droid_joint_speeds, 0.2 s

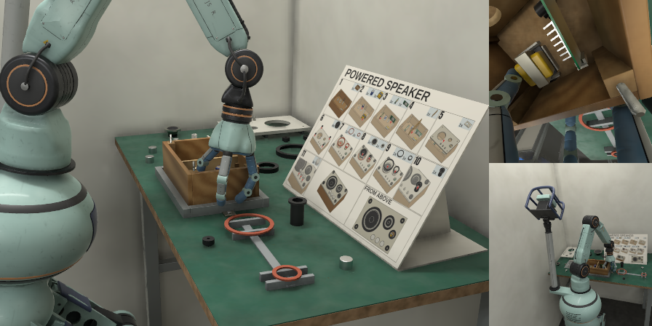R joints 26 18 124 -7 37 41, 283 -193 41, -19 -8 -98, 49 -87 -2, 81, tips 0 -85 144, 26 15 147, -26 15 147. Torso joints 209. Base. Camera -62 -1243 481, 33 89 -32, 94 -34 0

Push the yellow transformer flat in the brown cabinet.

[0.00, 0.00, 0.00, 0.00, 0.00, 0.00, 0.46, 0.000, 0.034, 0.016, 0.000, 0.000, 0.000, 0.000, 0.000, 0.000, 0.000, 0.000, 0.000, 0.00]
